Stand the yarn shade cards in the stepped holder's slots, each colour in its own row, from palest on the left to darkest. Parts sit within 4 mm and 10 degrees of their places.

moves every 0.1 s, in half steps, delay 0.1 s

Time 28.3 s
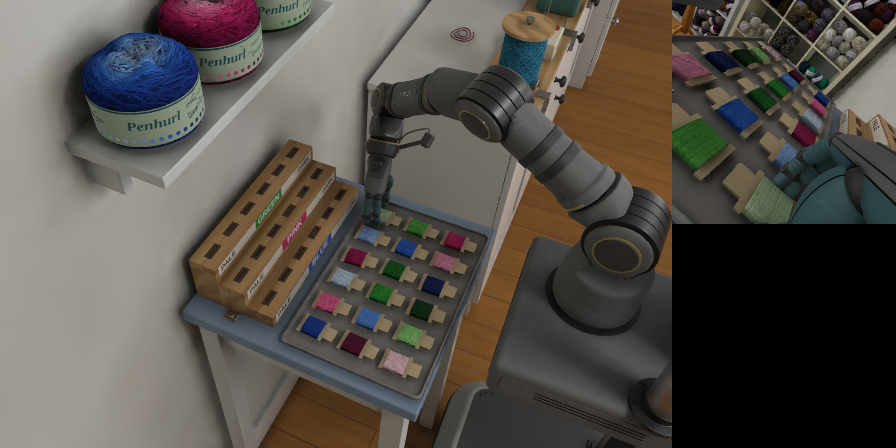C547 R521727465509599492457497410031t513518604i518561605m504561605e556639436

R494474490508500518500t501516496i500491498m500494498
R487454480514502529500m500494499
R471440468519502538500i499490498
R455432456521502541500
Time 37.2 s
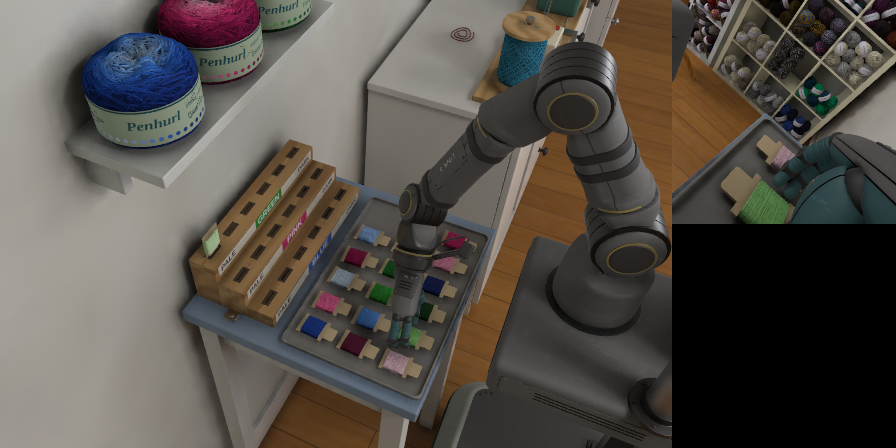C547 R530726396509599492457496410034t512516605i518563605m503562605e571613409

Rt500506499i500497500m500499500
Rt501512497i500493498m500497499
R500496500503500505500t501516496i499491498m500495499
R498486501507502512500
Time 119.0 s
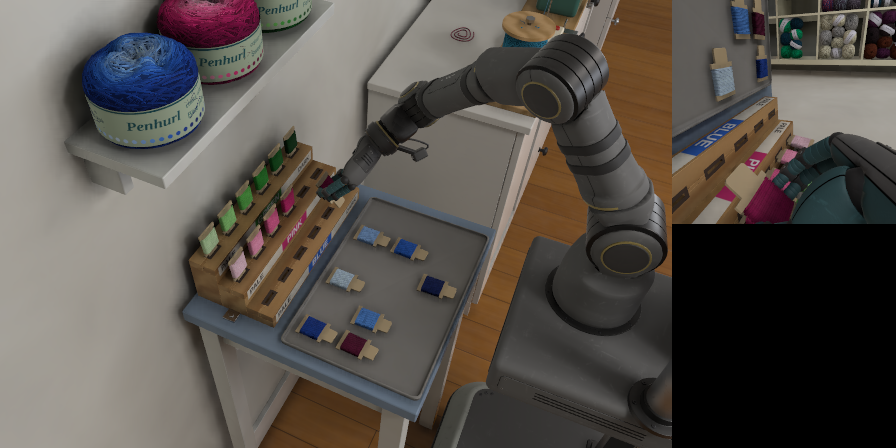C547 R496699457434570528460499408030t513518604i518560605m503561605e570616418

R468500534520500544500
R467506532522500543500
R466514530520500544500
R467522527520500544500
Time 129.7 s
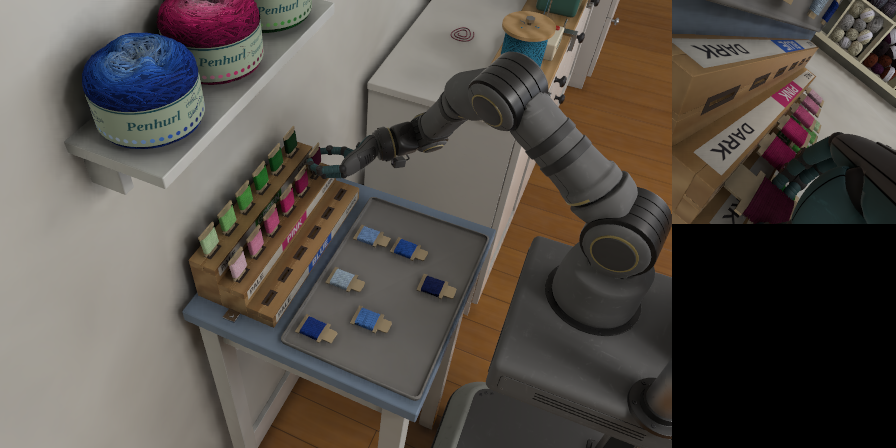C547 R491704479410518539460500408030t513518604i518560605m504561605e560634437

hold
Rt501509498i500495499m500497500
Rt501508498m500498500
hold
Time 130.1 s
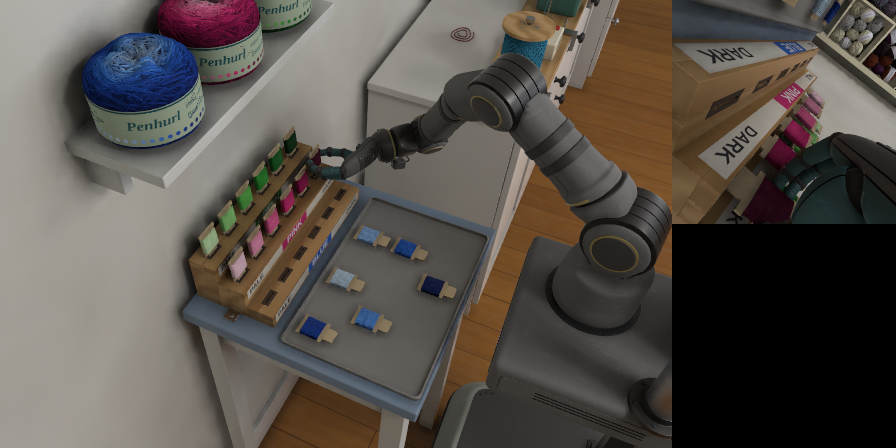C547 R491705479410518539460500408030t513518605i518560605m504561605e560635437

R500500500t501507498i500495499
R500506500t501508498
R500514500t501506499i500496499
R500514500t500502500i500499500m500499500
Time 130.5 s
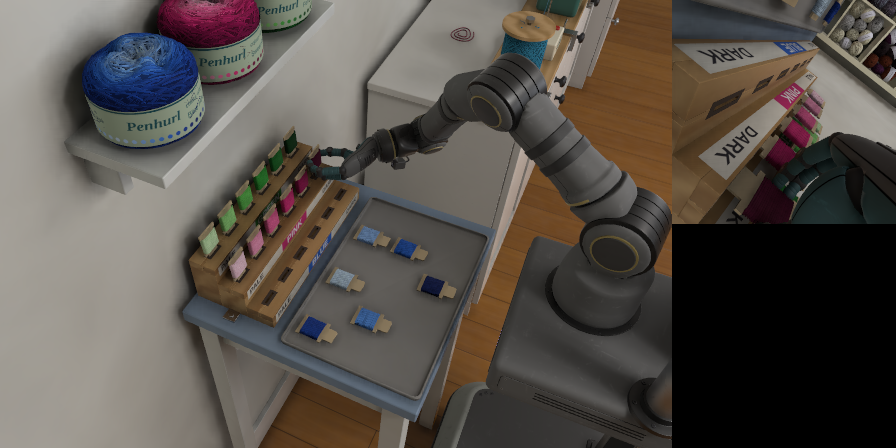C547 R491706479410518539460500408030t513517604i518560605m504561605e560635437

Rt500499500i500501500m500501500
R500504500t500499500i500501500m500502500
R503500501499502498500t500498500i500502500m500502500
R508498498496502493500t500498500i500503500m500503500
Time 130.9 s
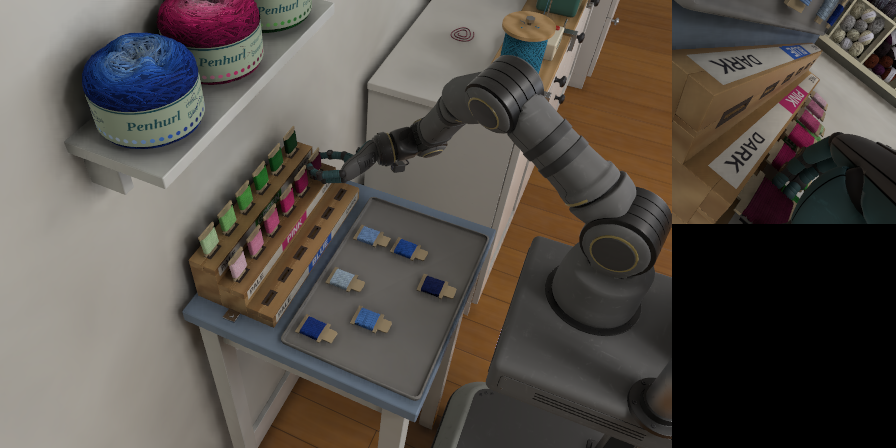C547 R491707479410518539460500408033t513516604i518562605m504562605e559636438

R518494492495500487500t500497500i500503500m500503500
R531490483488500475500
R542488472483498466500t500498500i500502500m500502500
R544488460479498459500t500498500i500502500m500502500
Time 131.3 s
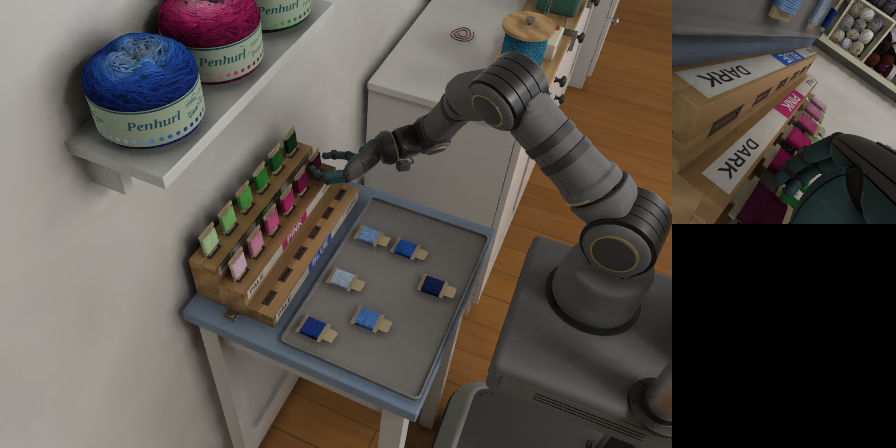C547 R494707478412528539460500408039t513513604i518565605m504565605e562631434

R542492452479498454500
R533494445479496454500
R527498442479496454500
R519502439479498454500
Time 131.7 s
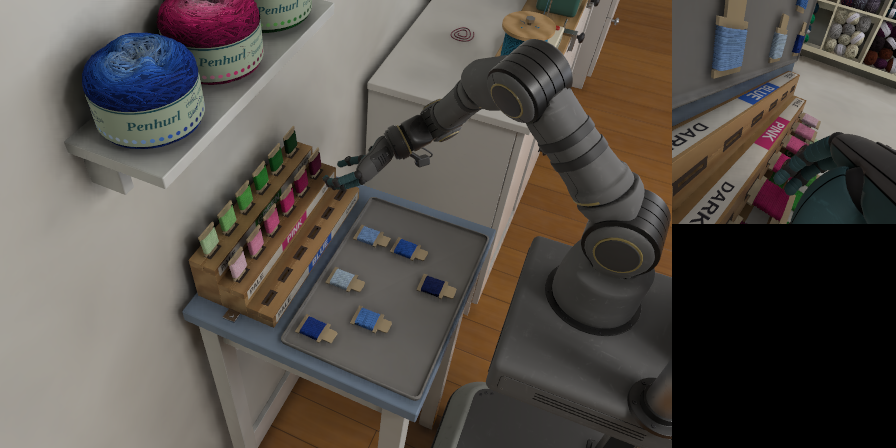C547 R500706470420550533461499408042t513512604i518566605m503567606e565624429

R513504438478498453500
R506506437478498453500
R504508436479498454500
R499510436479500454500
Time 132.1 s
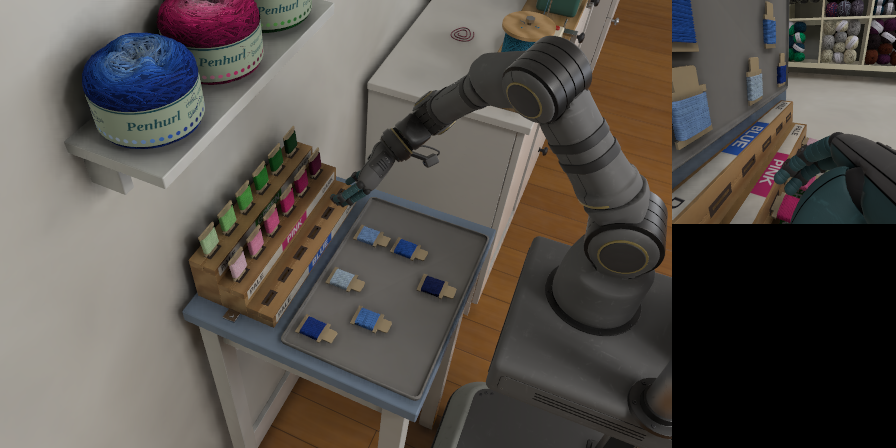C547 R504707460436573525461498408042t513512604i518566605m503567606e567619422

R499512436479500454500
R497514437479502454500
R495514437479502454500
R493516438479504454500
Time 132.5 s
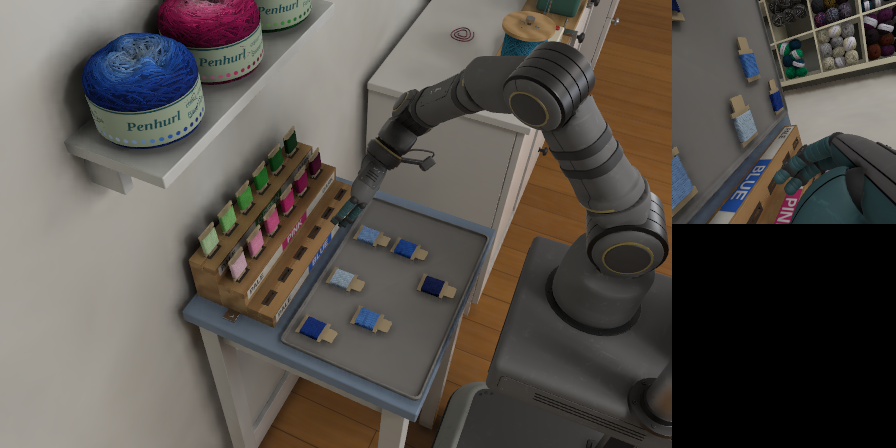C547 R504710448458589515461497408042t513512604i518566605m503567606e566618417

R490518437479504454500
R489522440479504454500
R489524440478504453500
R489528442478504455500
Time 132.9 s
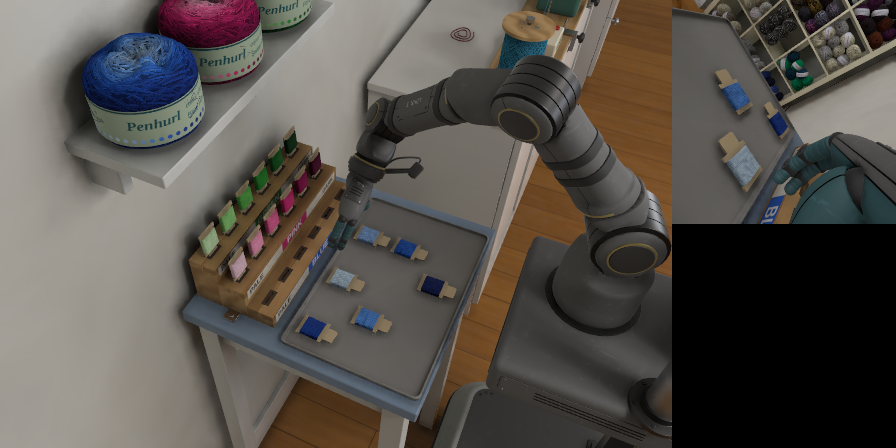C547 R503713437483598504458497409042t513512604i518566605m503567606e561621413

R488530445478502457500
R490532457481502462500
R492530470486502471500
R496520484490502483500
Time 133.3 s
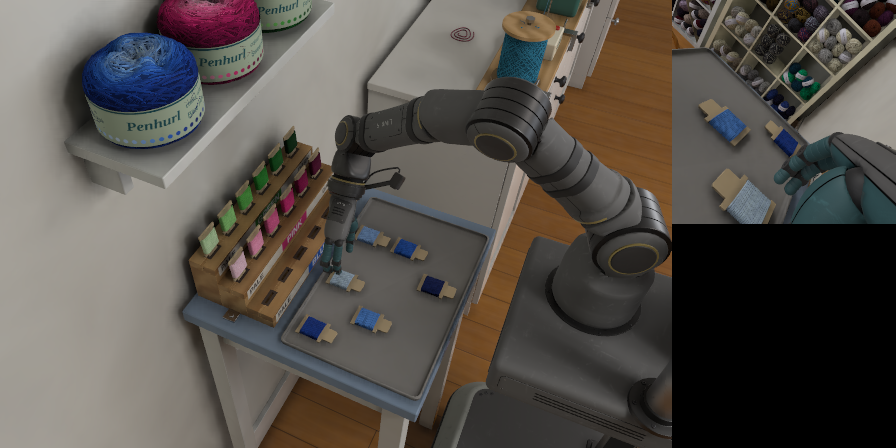C547 R502718428508599492456497410042t513512604i518566605m503567606e554628412

R499510494
hold
hold
hold
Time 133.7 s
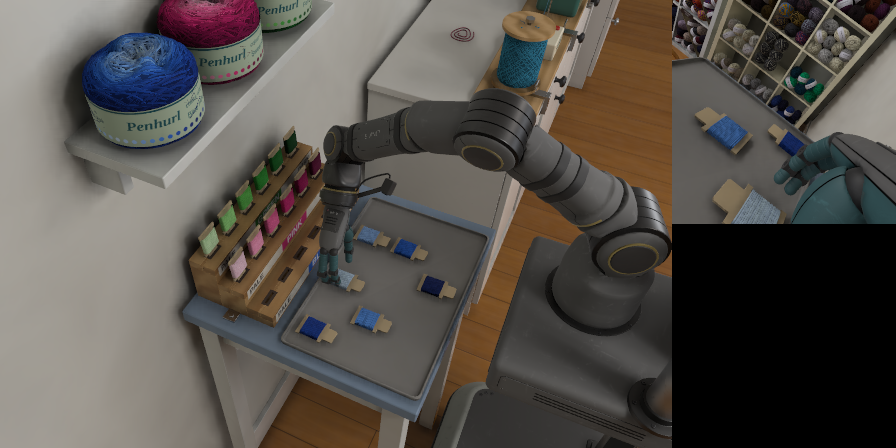C547 R502721425516598488455497411042t513512604i518566605m503567606e551632413

R500516500500498500500
R500530500501496502500t500503500i500497500m500497500
R500536500t500506500i500495500m500495500
R500532500m500495500
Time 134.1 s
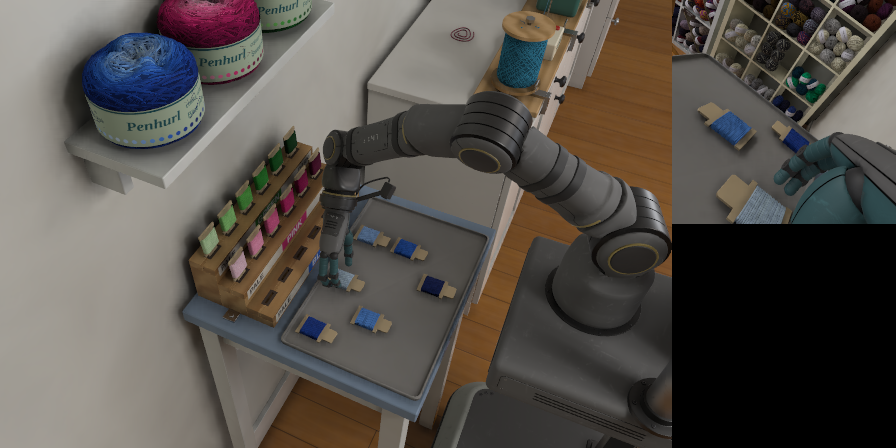C547 R502724425516598489456497410040t513513604i518565605m504566606e550633413

R500522500t500504500i500495500m500495500
Rt500504500m500496500
Rt500505499i499497499m500498499
Rt501512498i499494499m500497499
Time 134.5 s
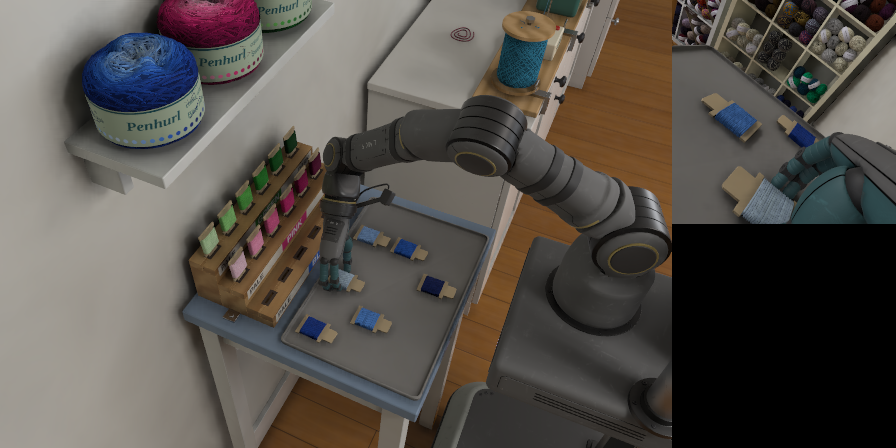C547 R502727425515598489457496410032t513517604i518561605m504561605e549635413

R501498502503500505500t501516497i499491498m500495499
R501486497507500512500m500496499e512478484
R498466492511500524500t500516497i500489498m500494499
R494448485517500534500t500510498i500493499m500496499
R487440477520500539500t500509498
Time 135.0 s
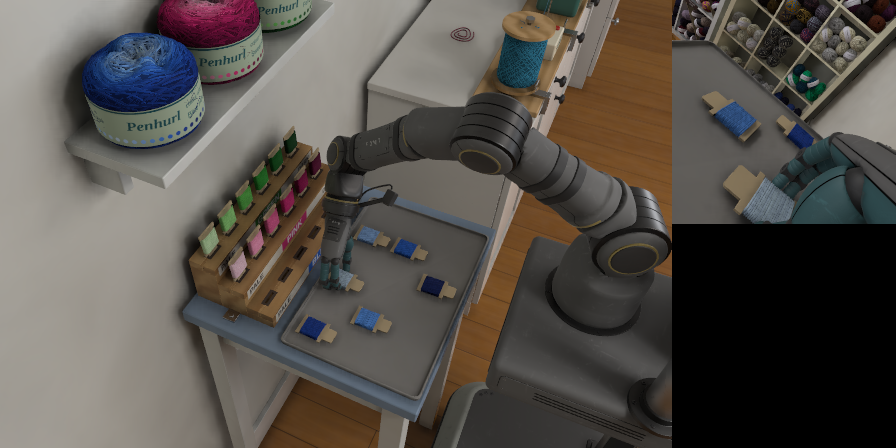C547 R501724425507600493457496410029t513518604i518560605m504561605e553629410

R483442473521502541500t500508498
R477448471521502541500i500494499m500497500
R474454469519502542500t500508499i500495499
R471460468519502542500
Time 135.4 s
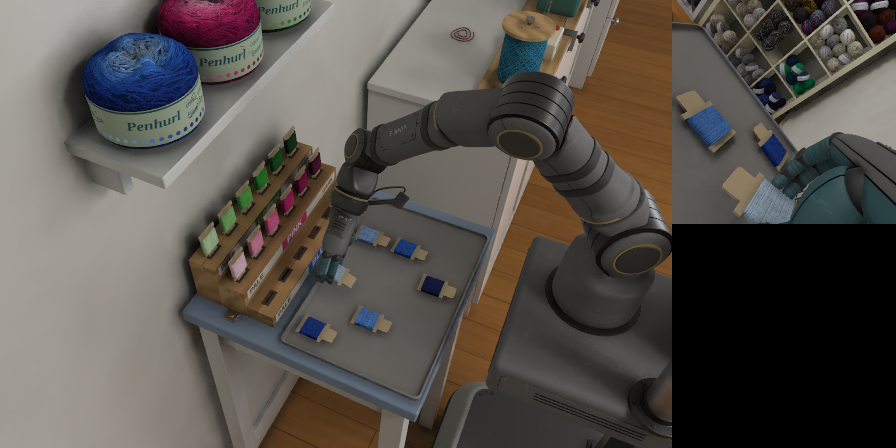C547 R498716421486599504457497410030t512517604i518560605m504561605e561621406

R471464468522502543500m500497499
R469470469522502543500t501508499
R469476469522500543500
R466480471521500541500i500496499m500498499
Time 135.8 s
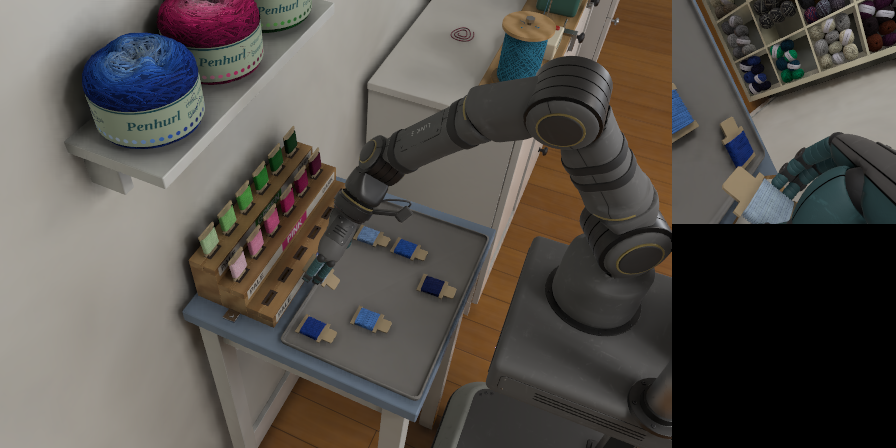C547 R491709415459590517457497410030t512517605i518560605m504560605e571613404

R465486474521500541500
R463490475521498541500t501507498
R463496479522498543500
R463500484522498543500
